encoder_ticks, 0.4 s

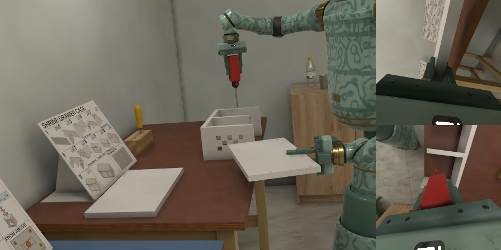R joints 76 72 -64 109 132 -125 -11, 411 -391 1108, 0 0 -100, 100 0 0, 42. L joints -2 43 -55 101 -89 -51 54, 381 176 886, 95 -32 -1, 0 1 -100, 17. Torso joints 411. Base. Camera 805 1451 1297, -9 -97 -21, -99 12 -11
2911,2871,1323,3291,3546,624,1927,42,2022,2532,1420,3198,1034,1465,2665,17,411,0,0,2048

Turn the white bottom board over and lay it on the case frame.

2896,2857,1319,3270,3535,627,1917,32,2012,2515,1432,3173,1001,1468,2694,0,454,0,0,2048
